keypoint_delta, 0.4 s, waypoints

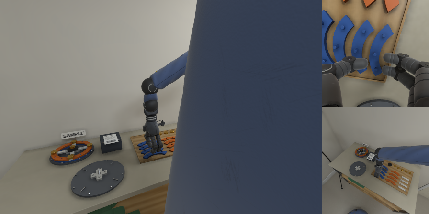R -52 449 733, 1 100 0, 48 -1 -88, 29, tips 0 -27 158, 15 25 160, -15 25 160. Base. Camera 491, 0 26 97, 100 1 0

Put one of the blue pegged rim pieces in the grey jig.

R500529498497499505502499497t500500500i500500500m500500500 B500500500
